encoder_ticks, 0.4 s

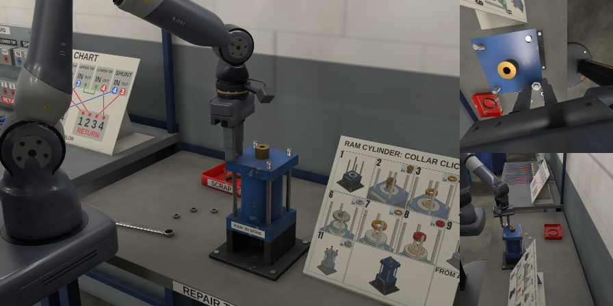R joints 38 22 98 0 60 -137, 364 -241 247, 0 0 -100, -99 -15 0, 24. Torso joints 561. Base. Camera -528 -850 665, 77 53 -36, 57 -82 -2
2485,2303,3158,2047,2729,491,24,561,0,0,2048

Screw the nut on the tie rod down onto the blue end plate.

2485,2302,3160,2048,2728,491,14,561,0,0,2048
